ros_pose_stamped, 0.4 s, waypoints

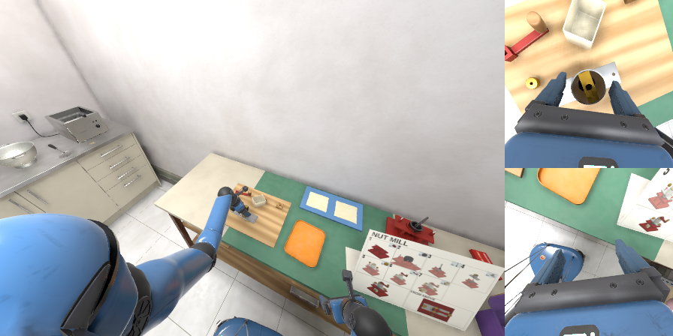R 318 -216 1039, 41 0 -91, 38 -91 17, 94. L 636 245 918, 33 -29 -90, -66 -75 0, 80. Base. Camera 110 26 1764, 70 23 -67, 31 -95 0
right_pose: {position: {x: 0.3184, y: -0.2157, z: 1.0387}, orientation: {x: 0.955, y: 0.209, z: 0.204, w: 0.047}}
right_gripper: {position: 0.0940}
left_pose: {position: {x: 0.6361, y: 0.2453, z: 0.9178}, orientation: {x: 0.912, y: -0.342, z: 0.211, w: 0.079}}
left_gripper: {position: 0.0804}
base: {forward: 0.0000, left: 0.0000, turn_left: 0.000}

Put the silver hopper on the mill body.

right_pose: {position: {x: 0.3183, y: -0.2158, z: 1.0386}, orientation: {x: 0.955, y: 0.209, z: 0.204, w: 0.047}}
left_pose: {position: {x: 0.6355, y: 0.2459, z: 0.9096}, orientation: {x: 0.912, y: -0.342, z: 0.211, w: 0.078}}
left_gripper: {position: 0.0404}
